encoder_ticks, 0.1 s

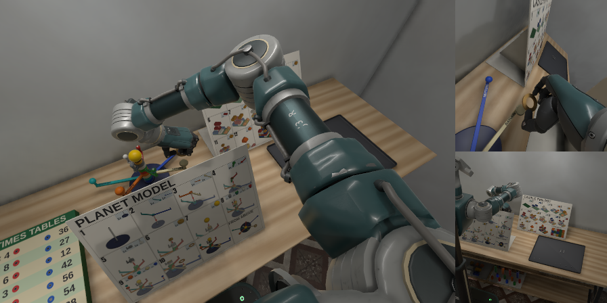R joints 88 14 -116 79 79 -97 156, 551 -82 134, -2 1 -100, 1 -100 -1, 22, tips 16 22 107, 17 72 108, 6 44 67, -10 41 59, -21 41 54. Torso joints 753. Base. Head -26 54. Camera 121 -34 705, 53 -26 -81, -44 -90 0
3051,2205,725,2944,2947,943,3826,22,16,22,107,17,72,108,6,44,67,-10,41,59,-21,41,54,753,0,0,2048,1754,2663

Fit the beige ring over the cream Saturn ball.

3043,2195,718,2943,2936,943,3831,18,16,24,106,17,69,107,6,44,67,-10,42,59,-21,41,54,753,0,0,2048,1754,2663
